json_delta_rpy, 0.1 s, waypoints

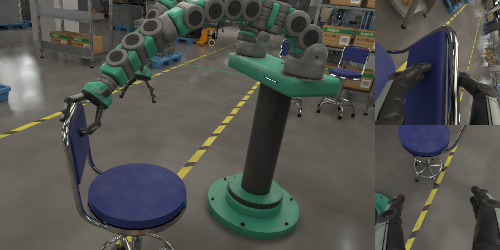R 695 -68 685, 25 53 -81, 96 -27 11, 126, tips 0 -75 146, 12 74 147, -12 74 147. L 964 371 752, 61 47 -63, 75 -11 65, 45, tips 0 36 145, 12 -19 146, -12 -32 146. Camera 956 1223 1122, -34 -85 -39, -94 33 9

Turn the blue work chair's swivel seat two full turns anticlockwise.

{"right": {"position": {"x": 0.0, "y": 0.0, "z": -0.1}}, "left": {"position": {"x": 1.4, "y": 6.5, "z": -0.9}, "rotation": {"roll": -0.2, "pitch": -0.7, "yaw": 1.7}, "grip": 0.53, "thumb": {"thumb_x": 0.0, "thumb_y": 11.1, "thumb_z": 0.3}, "index": {"index_x": 0.0, "index_y": -20.6, "index_z": 1.0}, "middle": {"middle_x": 0.0, "middle_y": -12.9, "middle_z": 0.0}}}
